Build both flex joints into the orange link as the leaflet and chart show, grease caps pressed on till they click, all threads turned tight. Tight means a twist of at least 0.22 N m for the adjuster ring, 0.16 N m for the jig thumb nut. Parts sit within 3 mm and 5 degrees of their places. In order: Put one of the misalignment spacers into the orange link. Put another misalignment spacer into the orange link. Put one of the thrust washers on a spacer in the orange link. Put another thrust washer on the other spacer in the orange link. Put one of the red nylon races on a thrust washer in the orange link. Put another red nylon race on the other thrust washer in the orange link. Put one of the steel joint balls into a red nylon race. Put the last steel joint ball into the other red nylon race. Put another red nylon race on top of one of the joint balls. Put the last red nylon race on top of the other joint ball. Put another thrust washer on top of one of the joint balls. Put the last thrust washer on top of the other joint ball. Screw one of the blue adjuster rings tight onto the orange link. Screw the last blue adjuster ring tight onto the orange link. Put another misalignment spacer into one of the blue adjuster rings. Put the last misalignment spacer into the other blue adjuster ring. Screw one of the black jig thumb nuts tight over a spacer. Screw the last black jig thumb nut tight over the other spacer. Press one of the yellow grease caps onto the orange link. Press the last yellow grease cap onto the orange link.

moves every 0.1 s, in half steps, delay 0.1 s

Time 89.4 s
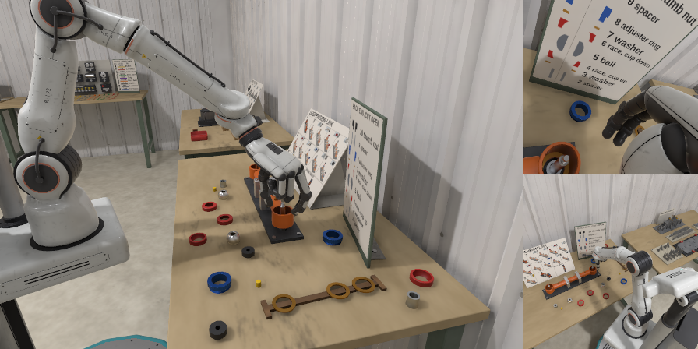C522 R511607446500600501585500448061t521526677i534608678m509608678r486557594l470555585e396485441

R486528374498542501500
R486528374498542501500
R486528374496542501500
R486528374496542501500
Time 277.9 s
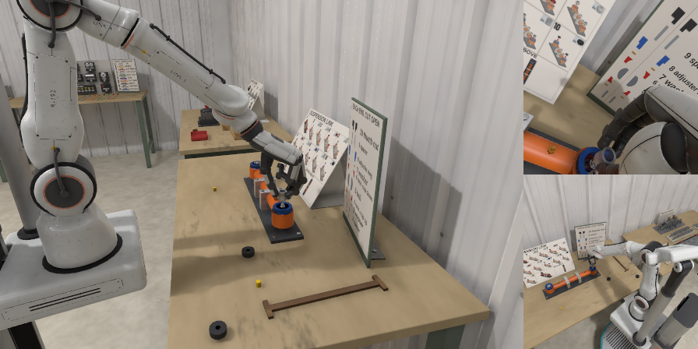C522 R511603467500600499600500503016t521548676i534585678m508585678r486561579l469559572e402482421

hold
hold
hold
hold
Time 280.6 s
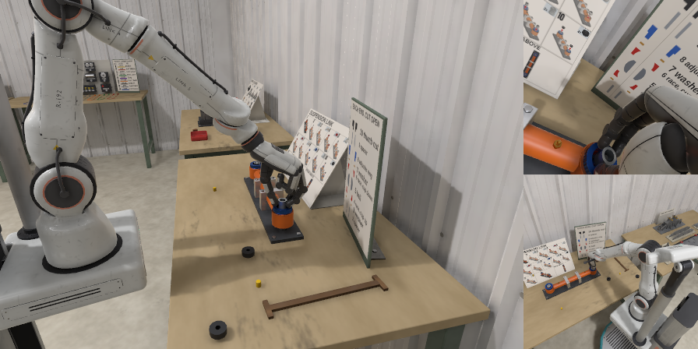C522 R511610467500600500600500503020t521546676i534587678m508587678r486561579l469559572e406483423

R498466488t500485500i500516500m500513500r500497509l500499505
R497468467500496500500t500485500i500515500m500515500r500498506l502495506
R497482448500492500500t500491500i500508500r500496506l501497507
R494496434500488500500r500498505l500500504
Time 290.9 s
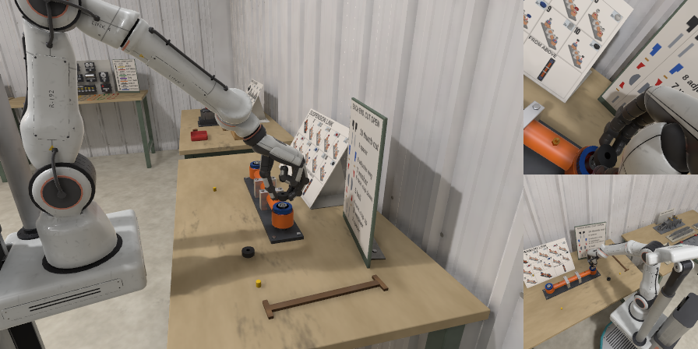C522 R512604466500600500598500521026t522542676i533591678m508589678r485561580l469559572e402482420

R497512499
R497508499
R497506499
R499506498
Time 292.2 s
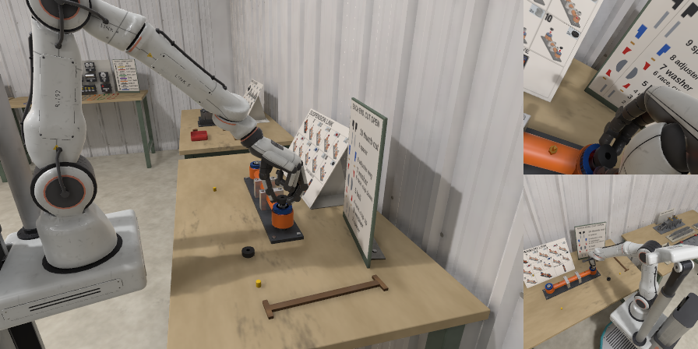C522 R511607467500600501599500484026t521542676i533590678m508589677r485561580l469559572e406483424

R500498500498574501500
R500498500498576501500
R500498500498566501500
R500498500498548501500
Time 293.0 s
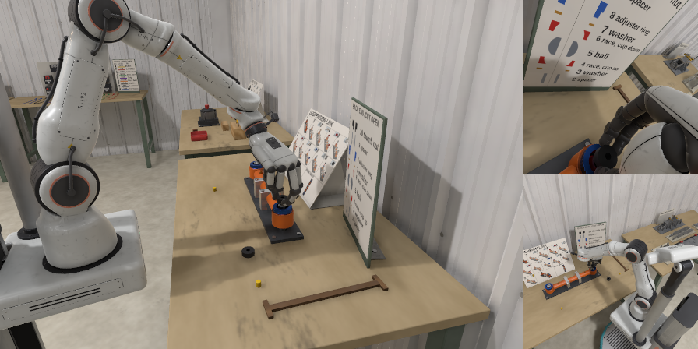C522 R511607467500600500567500426026t520542676i533590678m508589678r485561580l469559572e416487435

Rt504517496
Rt502508498i499496499m500497499
Rt499500500i500501500m500500499
Rt500499500m500501500
R499498498t500499500i500502500m500502500
Rt500498500i500502500m500502500
Rt500497500i500503500m500503500
R504498492t501493500i500506500m500508500r500500504l500499502
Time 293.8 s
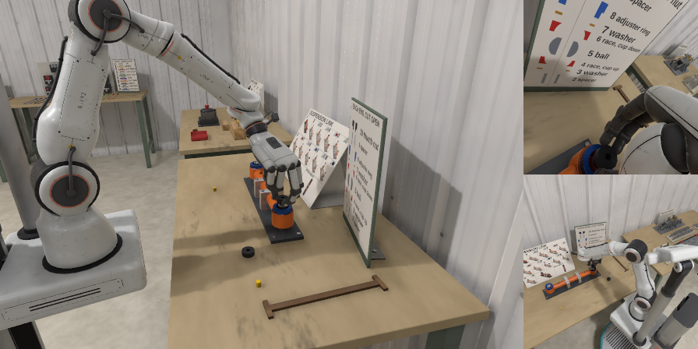C522 R511607467500600500567500426032t520539676i533593678m508592678r485561580l469559572e416487435

R513498483i500506500r500499506l501497508
R527498486t501497500m501505500r501495507l501498505
R539498497r500497507l501498508
R544500493r500501505l501499506
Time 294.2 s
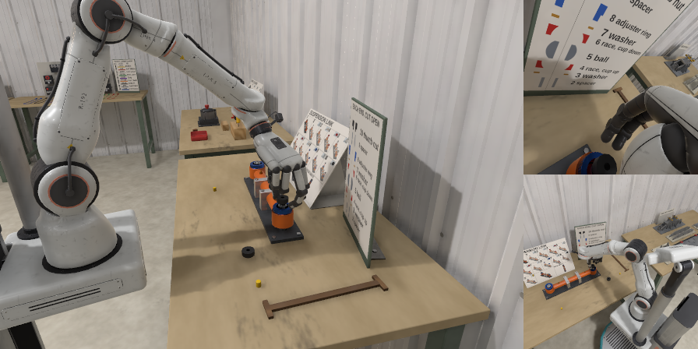C522 R515607465500600500567500426052t519526677i533599678m509600678r486558587l469557578e418488435

R540500476t503510499r500501505
R524500458t501512499
R503500446t497514498
R475500453t493509498r500499501l500500501
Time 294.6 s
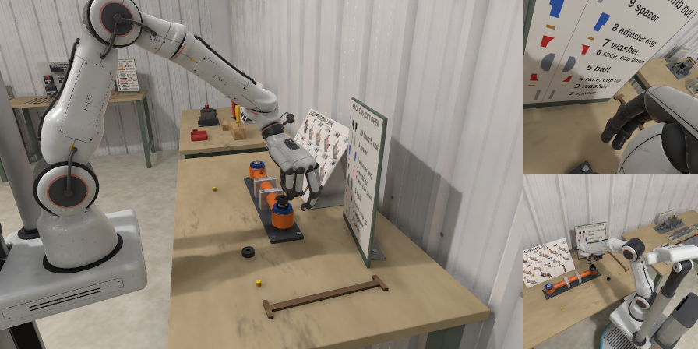C522 R523607459500600500567500425044t530535677i534600678m509600678r486558593l470556584e422489434

R452500472t489505499r500499501
R449500499t491497500
R455502524t494493501
R476502540t497489502
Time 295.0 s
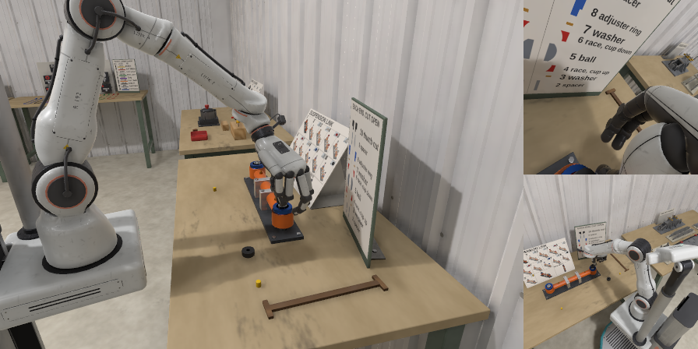C522 R515607456500600500567500425033t518545674i534600678m509600678r486557594l469556585e416486431

R497500547t502487503
R521500542t506487503
R539500527t511494502
R547500503t513501501
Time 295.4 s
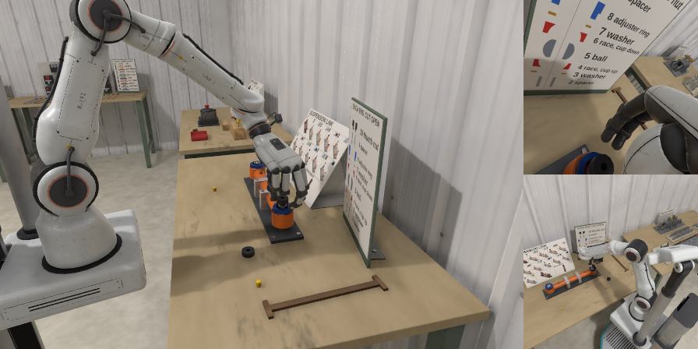C522 R515607465500600500567500426053t512526677i534600678m509600678r486557594l469556585e418488434

R543500477t511507500
R524500458t506511499
R503498448t501513499
R476498455t496511499
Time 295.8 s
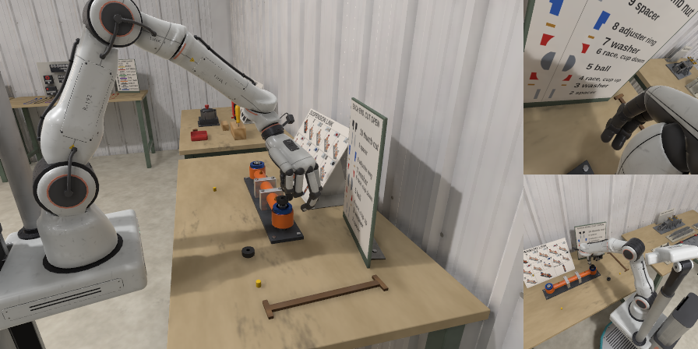C522 R523607459500600500567500426049t533530677i534600678m509600678r486557594l469556585e422489434

R454500471t493508499
R446500497t490500500
R453504523t489492501
R474504541t490485502
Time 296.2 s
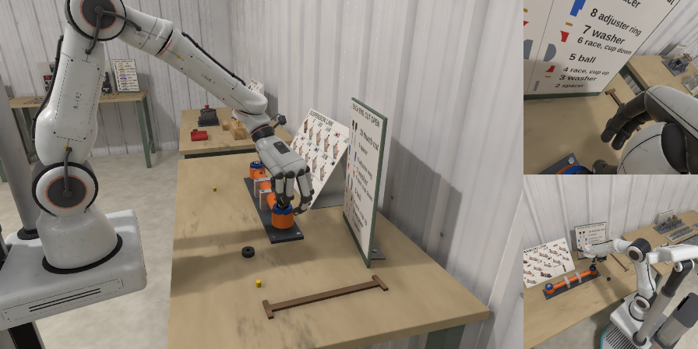C522 R515607456501600500566500425029t524550673i534600678m509600678r486557594l469556585e416486431

R496504550t496479504
R520502546t503479504
R540500531t508486503
R546500503t512497501
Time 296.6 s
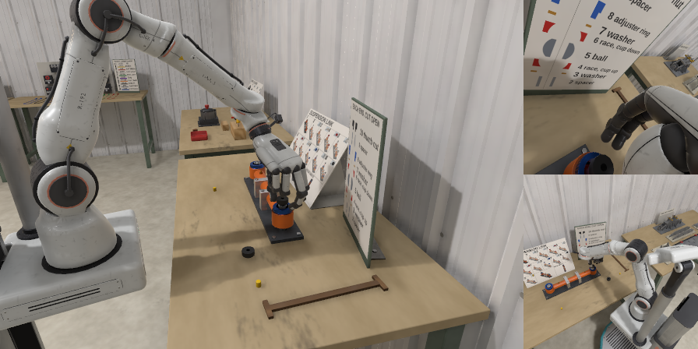C522 R515607465500600500567500426054t512525677i534600678m509600678r486557594l469556585e418488434

R541500477t511504500
R524500460t509510500
R503498448t503515499
R477498453t496516499
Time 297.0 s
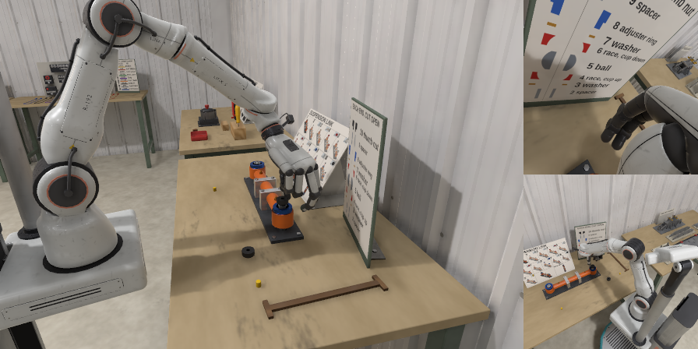C522 R523607459500600500567500425054t534525678i534600678m509600678r486557594l469556585e422489434

R454500470t493512499
R446502496t485504499
R451504523t487494501
R472504541t489486502
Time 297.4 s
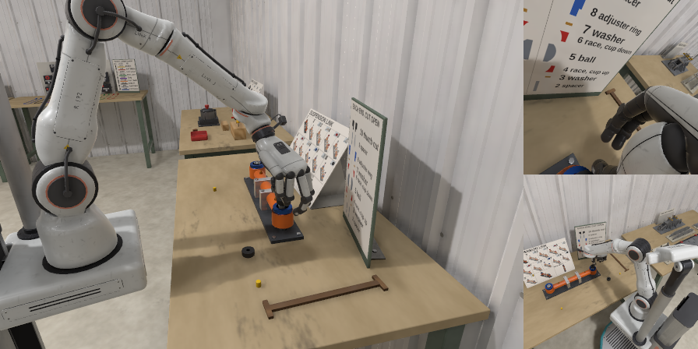C522 R514607457501600500566500425028t521551672i534600678m509600678r486557594l469556585e416486431

R496502550t495480504
R502502548t502479504
R493504541t507484503
R489502523t510493502
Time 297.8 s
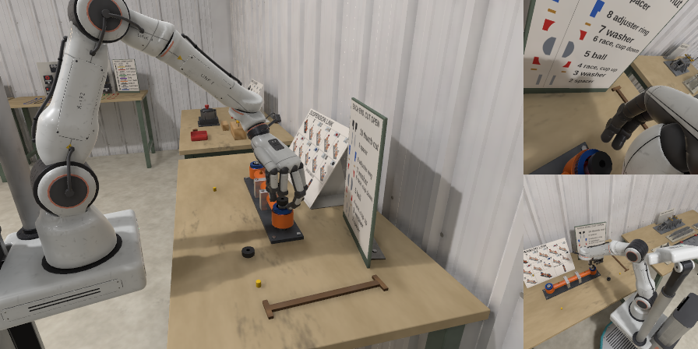C522 R512608466500600500567500426050t515528677i534600678m509600678r486557594l469556585e417488435

Rt506502500
Rt505506500
Rt502507499
hold
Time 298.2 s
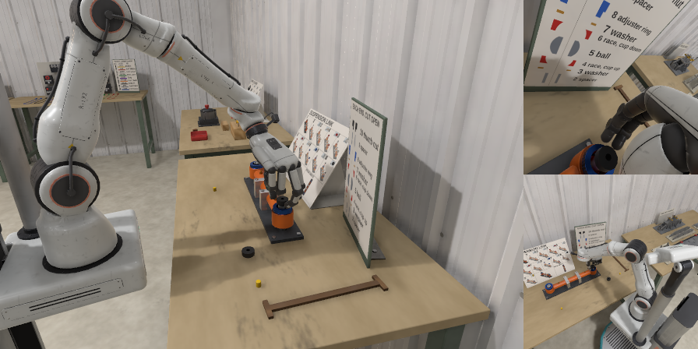C522 R512608467500600500567500426047t521531677i534600678m509600678r486557594l469556585e417488435

R517500500
R547500503
R566500490
R562500466
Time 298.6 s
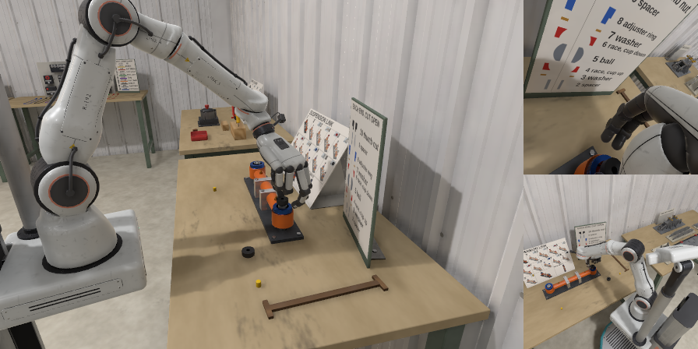C522 R519608468500600500567500426046t522533676i534600678m509600678r486557594l469556585e420489437

R534498444
R500496428
R466496444
R442498478
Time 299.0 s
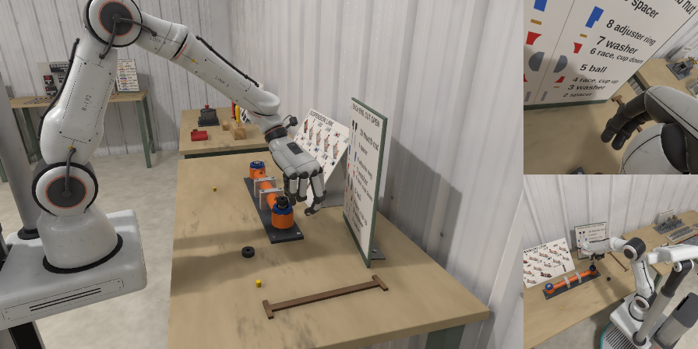C522 R524608455499600500567501426046t522533676i534600678m509600678r486557594l469556585e423490434

R439498513
R453500535t499495501
R476502546t501490502
R499500551t504489502
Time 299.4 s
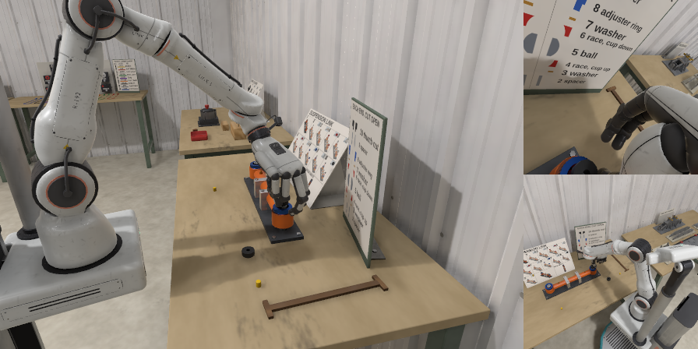C522 R513608458500600500567500426039t516540675i534600678m509600678r486557594l469556585e416486431

R525498548t508491502
R546500541t511498501
R557500512t509503501
R557500474t503505500
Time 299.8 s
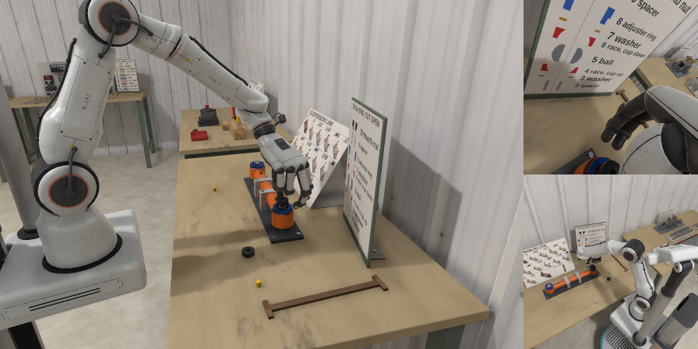C522 R519608467500600499567500426051t523528677i534600678m509600678r486557594l469556585e420489437

R534498446t498504499
R501498430t497504499
R466496444t497502499
R441496476
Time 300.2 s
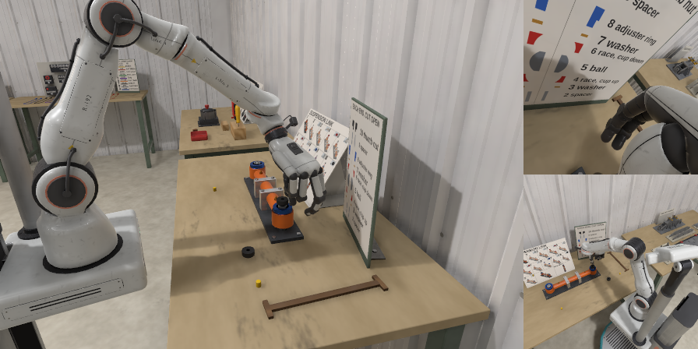C522 R524608456499600500567501426046t522533677i534600678m509600678r486557594l469556585e423490434

R439498513t499500500
R453500535t499496501
R476502546t501491502
R501502551t504490502
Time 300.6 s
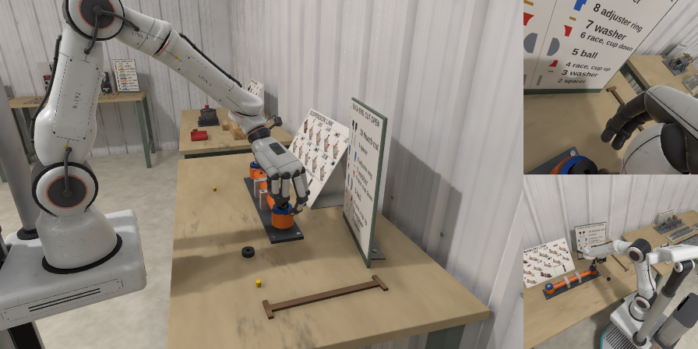C522 R512608459500600500567500426041t514537675i534600678m509600678r486557594l469556585e416487432

R504500547t509491502
R494498538t511498501
R488498521t507501500
Rt500504499
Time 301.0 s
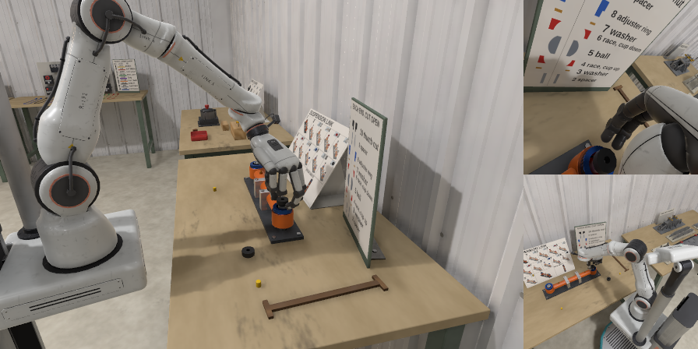C522 R512608467500600500567499426050t524529677i534600678m509600678r486557594l469556585e417488436

Rt498504499
Rt497503500
Rt498500500m500499500
Rt499505500i500495500m500495500
hold
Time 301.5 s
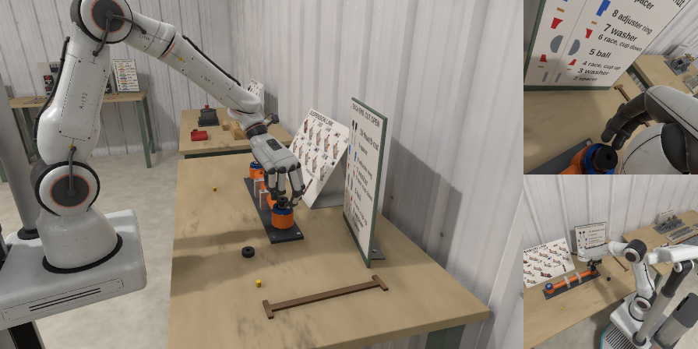C522 R512608467500600500567500426046t521532677i533600678m509599678r486557594l469556585e417488436

Rt500505500i500495500m500495500
Rt500504500i500495500m500495500
Rt500504500i500495500m500495500
Rt500504500i500495500m500495500
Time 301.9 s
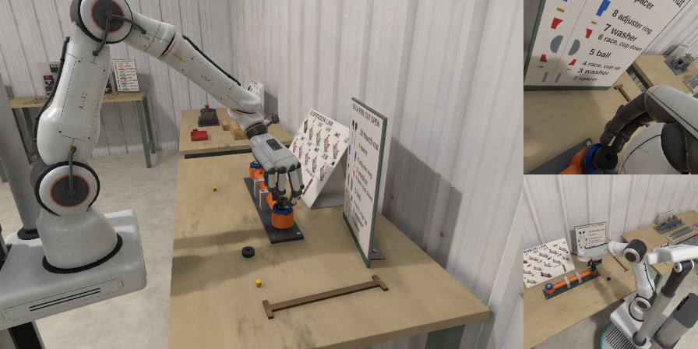C522 R512608467500600500567500426033t521539677i534592678m509593678r486557594l469556585e417488436

Rt500501500i500499500m500500499
Rt501511497i499495498m499494497r500500498l501500498
Rt502522494i498490497m499489496r500500496l501501496
Rt503529490i498486495m499485494r500500496
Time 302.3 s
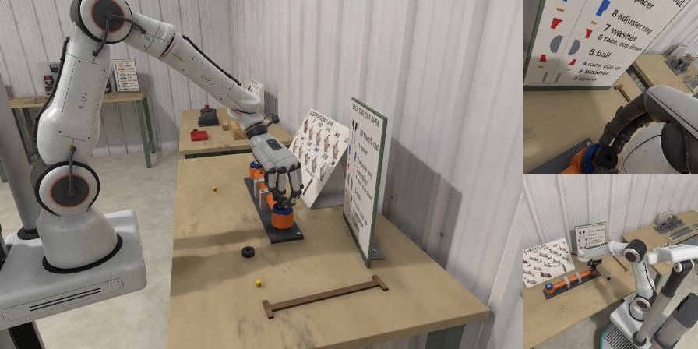C522 R512608467500600500567500426029t522541676i533590678m509591678r486557592l470556584e417488436

R497498499500508500500t501520494i499490497m500489496r500500496l501501496
R497498499500520500500t501518495m500490497r500500496l501501497
R499498498500534500500r500501496l501501497
R499498498500546500500m499490496r500501496l500501497
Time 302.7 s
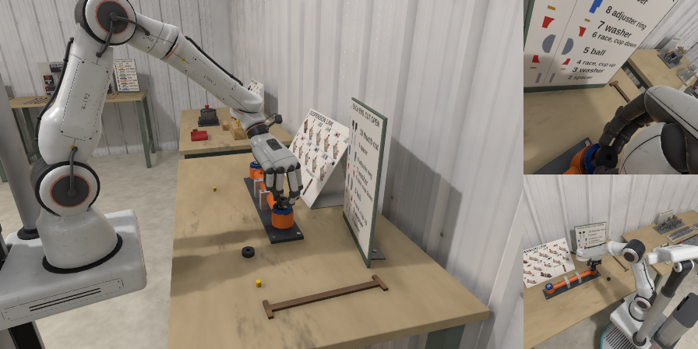C522 R512608467500600500556500417027t520542676i534589677m509591678r486558586l470557578e420490438

R499498498500548500500
R499498498500542500500t505521494i498490497m499488495r499501496l500501497
R499498496500536500500t507523493i498489497m500487495r499501496l500501497
R499498496501528502500t508526492i497488496m500486494l500501497
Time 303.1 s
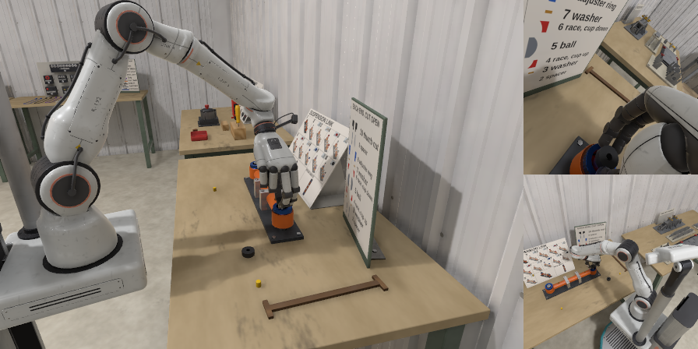C522 R512608468501600500529500404026t518543676i534589677m508591678r486558582l469559575e425493442

R497496499501520502500t508527491r500502498
R497498499t509527491
Rm499485494r500502499l500500499
hold
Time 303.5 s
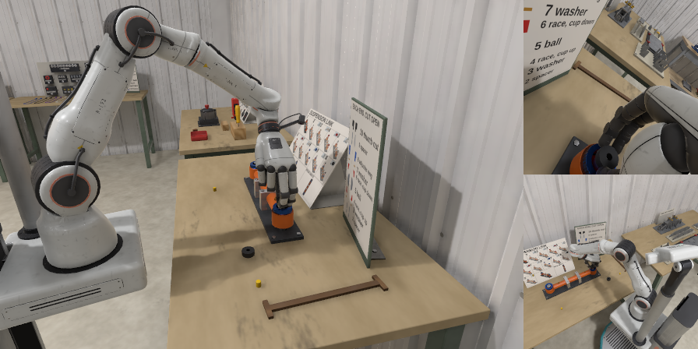C522 R512609468500600500518500402025t517543676i534588677m509591678r486560580l469559573e428495444

hold
R497496497500506500500
R497496497500516500500t511526491i497488496
R497498499500526500500
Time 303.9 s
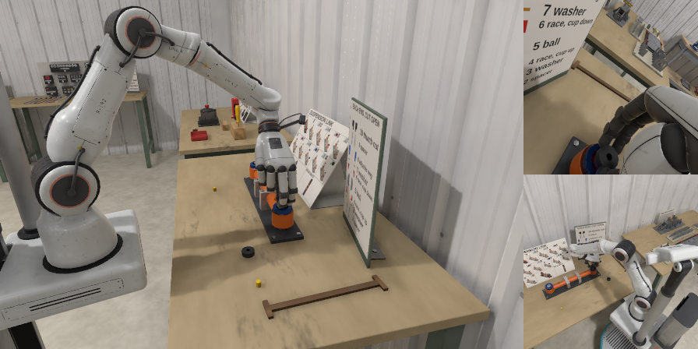C522 R512608467500600500513500401025t518543676i534588677m509591678r486561579l469559572e430496445

R497498499500532500500
R499496498500532500500
R497496497500526500500
R497498497503518501500
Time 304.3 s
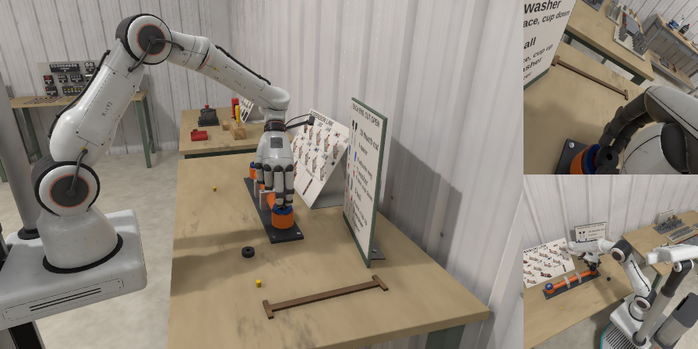C522 R512608468500600499494499400025t518543675i534588677m509591678r486561579l469559572e433499446

hold
R497498497500504500500t512526492
hold
R496498499t512526492
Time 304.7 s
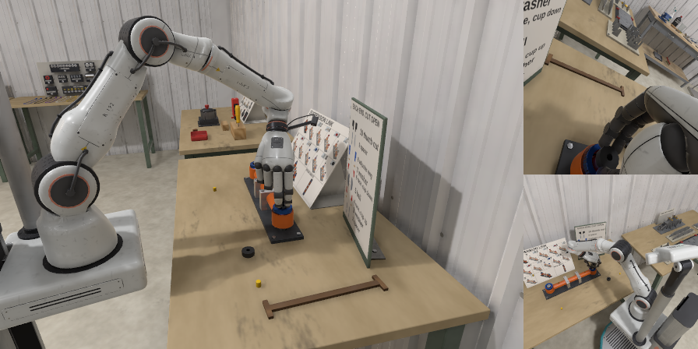C522 R512608467500600500490500401025t518543675i534588677m509591678r486561579l469559572e435500447

Rt506512497i499495498m500493497
Rt500499500i499500500m500499500
Rt500499500i500501500m500501500
Rt500499500i500501500m500501500
R497498499t501499500i500502500m500502500
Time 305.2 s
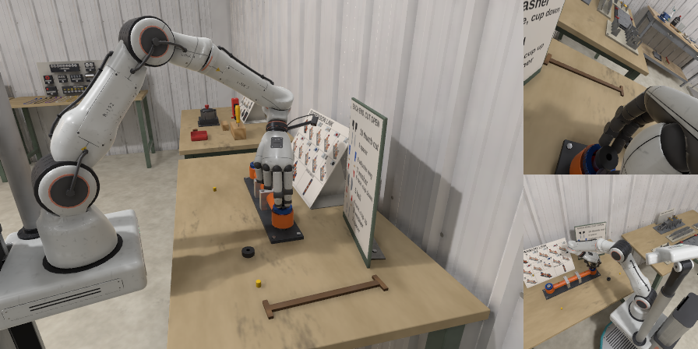C522 R512608467500600500489500401030t517541676i534590677m509593678r486561579l469559572e435500447

Rt501497500i500503500m500503500
R497486497t502490500i499510500m500508499r500497504l500499502
R497470497t503488501i499516500m500511500r500497509l501497507
R492462490500496500500i500511500r500500507l501498505
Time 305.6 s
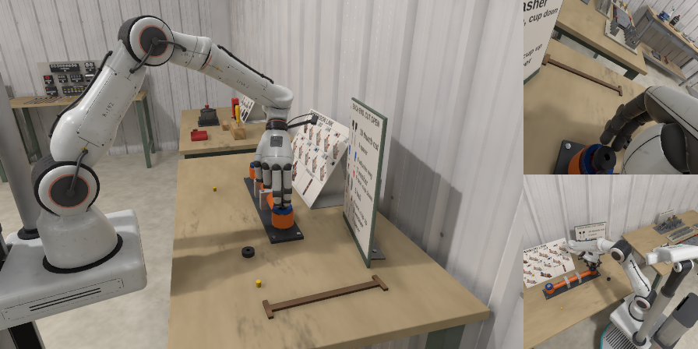C522 R512607467500600500488500401043t519534676i534598677m509599678r486559582l468559574e434500446

R483466482500492500500r500499504l501498508
R469482471500486500500t501499500i500499500m500501500r500500503l501499506
R453500457500480500500l501499505
R446518449500476500500r500500503
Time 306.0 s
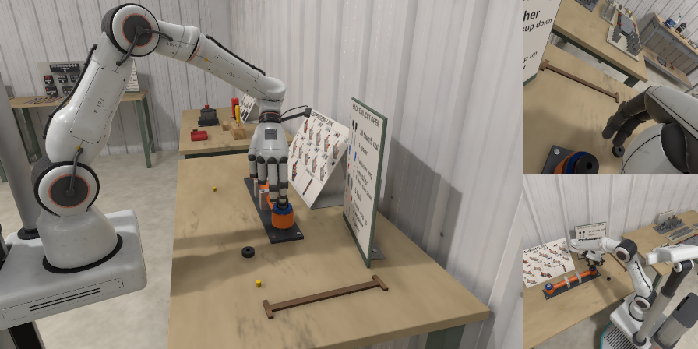C522 R507602463500600500497500400056t521528677i534605677m509605678r486558589l470556583e428495442

R443530446500476500500r500500503
R441538446498476501500
R441540444498474501500t500499500r500499502
R437544441498472501500
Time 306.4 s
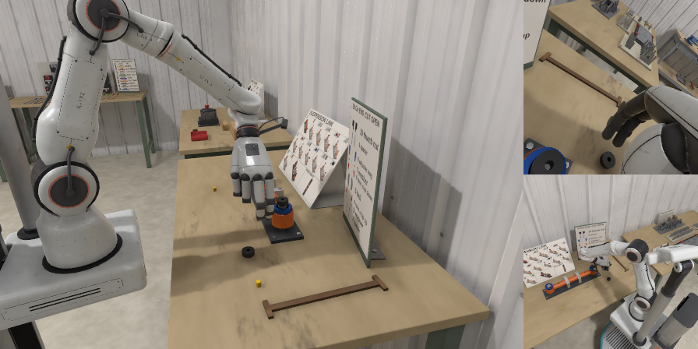C522 R494609451500600500516500401056t521528676i533605678m509605678r486558592l470555584e416487434

R437544441500474500500
R444538449500478500500
R462526462498484501500
R478514480498490501500
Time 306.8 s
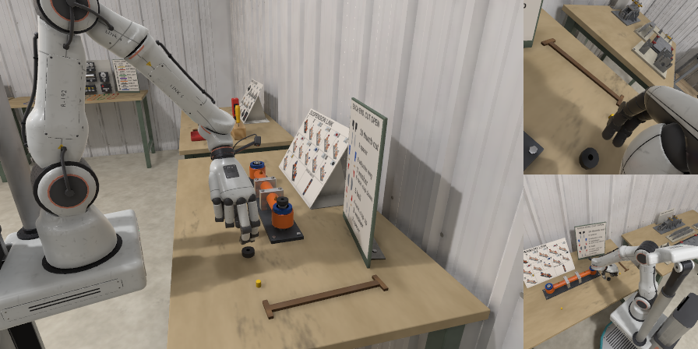C522 R482619439500600500536500407056t521528676i533605678m509605678r486557593l470555584e405483425

hold
hold
hold
hold
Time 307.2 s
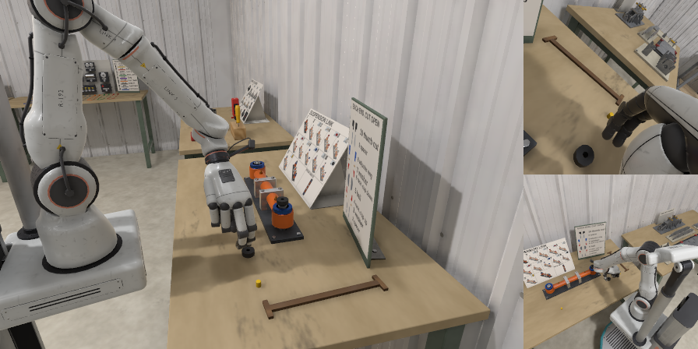C522 R481620438500600500538500407056t521528676i533605678m509605678r486557593l470555584e404482425

R510506499t500503500i500498501m500496500
R521514499t500505500i500497501m500495500
R525522500i500496500m500495500
R523528500t500504500i500495500m500496500
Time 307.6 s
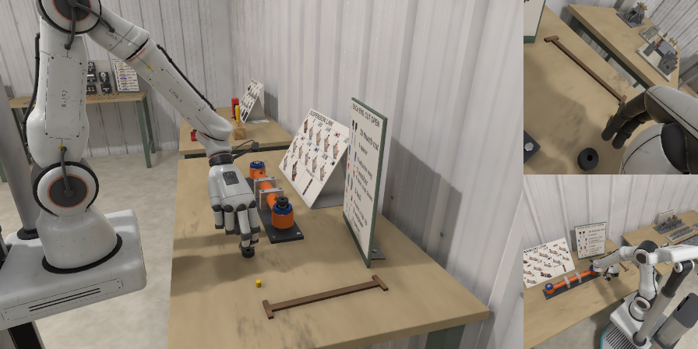C522 R484622438500600500537500407050t521531676i533603678m509601678r486557593l470555584e407483426

R513538500t500501500i500498500m500498500
R504544499t501508499i500495499m500496499r500501498l500501498
R499534498t501500500i500498500m500499500r500500501l500500501
R499518498t500505499i500496499m500497499r500500499l500500499
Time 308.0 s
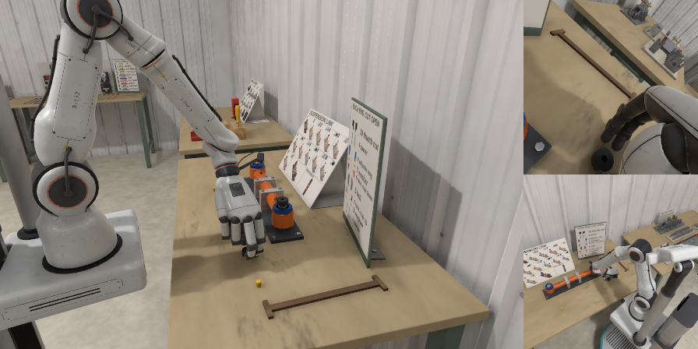C522 R486631438500600500537500407039t522537676i533597678m509597678r486557592l470556583e415486431

R500506500t500498500i500501500m500502500r500500501l500500501
Ri500502500
Rt500497501
R497498499
Rt500501500i500498500m500498500
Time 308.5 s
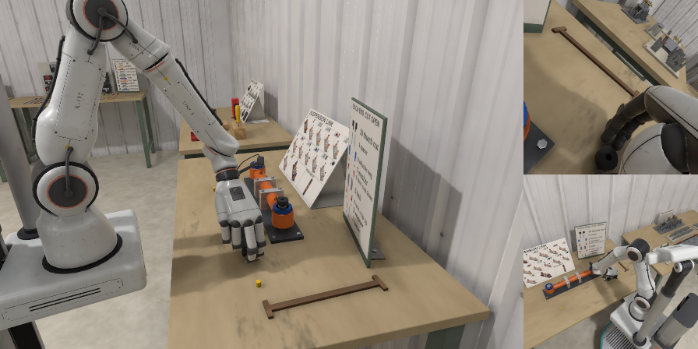C522 R486632439500600500537500407042t522535676i533598678m509599678r486557593l469556584e417487432

Rt500505500i500496500m500496500
Rm500496500
Rt500504500i500496500m500496500
Rt500504500i500496500m500496500
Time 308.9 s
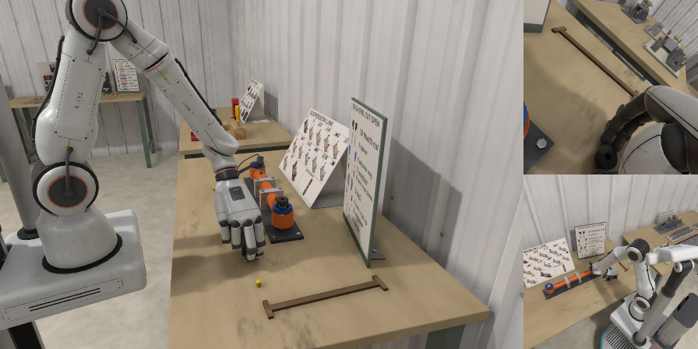C522 R486632439500600500537500407036t522538676i533595678m509595678r486557593l469556584e416487432

Ri500496500m500496500
Rt500504500i500496500m500496500
Rt500502500i500499500m500499500
Rt500509498i499497499m500497499r500500498l501500498
Rt501515496i499494498m500494497r500500496l501501496
Rt501517495i499493498m500493497r500500496
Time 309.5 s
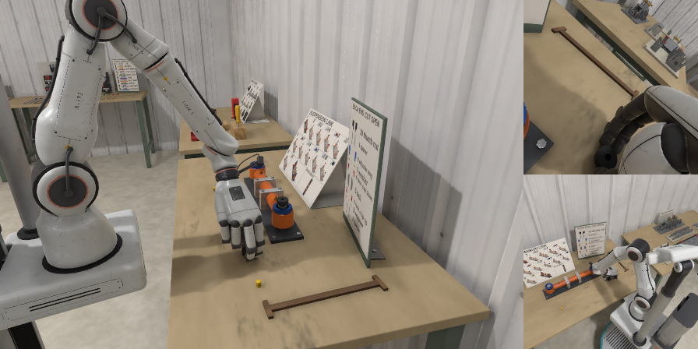C522 R486632439500600500537500407029t522541677i533591678m509591678r486557593l470556584e416487432

Rt501517495i499491498m499491497r499500496l501501496
Rr499500496l501501497
Rr500501496l500501497
Rr500501496l500501497
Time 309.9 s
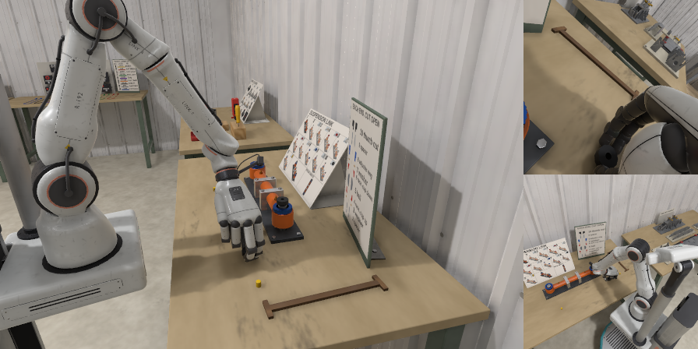C522 R486632439500600500537500407026t522543676i534590678m508591678r486557587l470557579e416487432

R499496498
R500480500r500501496l500501497
R501460502500498500500
R501448515500490500500r500501497l500501497
